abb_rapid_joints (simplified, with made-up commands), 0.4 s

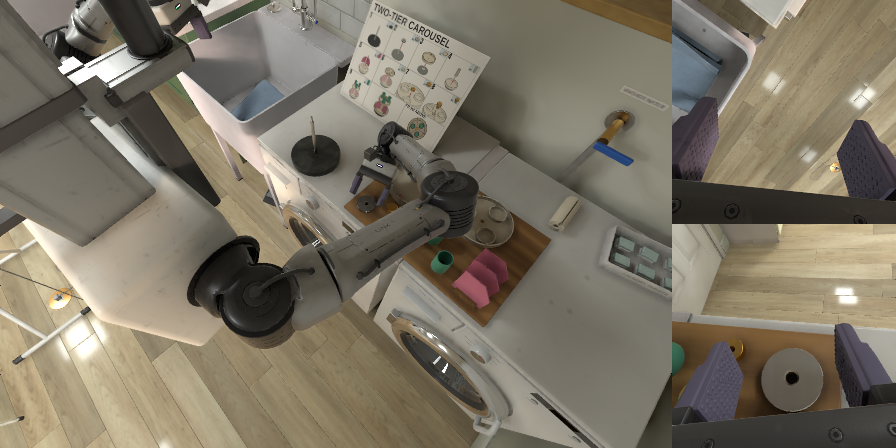R joints 85 22 -112 77 -47 109 -135, 440 -144 59, -85 -13 -50, -15 99 0, 73. L joints 70 75 -36 121 109 -111 -20, 375 377 319, 7 -19 -98, -94 -34 0, 94. Torso joints 476. Base. Camera 37 -388 770, 35 31 -88, 64 -77 -2
T_ROB_R: MoveAbsJ [85.0,22.0,-112.3,77.0,-47.3,109.3,-135.3], v10, fine, tool0;
T_ROB_R: g_MoveTo 73.0;
T_ROB_L: MoveAbsJ [69.9,74.8,-35.7,120.8,109.3,-111.1,-20.4], v10, fine, tool0;
T_ROB_L: g_MoveTo 94.0;
Set_torso [475.8];
Set_base [0.0,0.0,0.0];

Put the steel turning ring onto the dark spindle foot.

T_ROB_R: MoveAbsJ [83.0,20.6,-114.0,74.1,-48.6,107.9,-137.7], v80, fine, tool0;
Set_base [-0.1,0.1,0.0];
